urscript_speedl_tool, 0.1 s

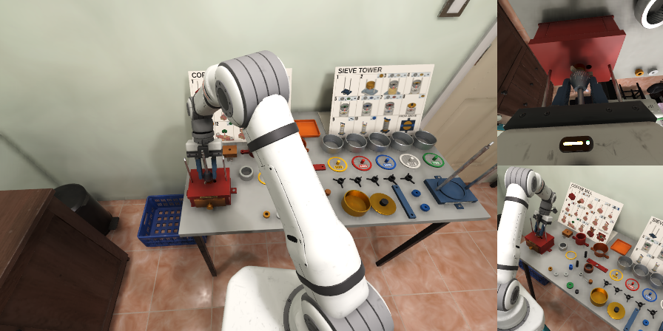R -139 620 463, 3 88 -47, 100 0 5, 36. Base. Camera 731, 0 78 63, 100 0 0

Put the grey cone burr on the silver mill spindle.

speedl(in_tool([0.006, -0.005, 0.000, 0.00, 0.00, 0.00]), a=5)
rq_move(144)
set_base([0.000, 0.000, 0.00])
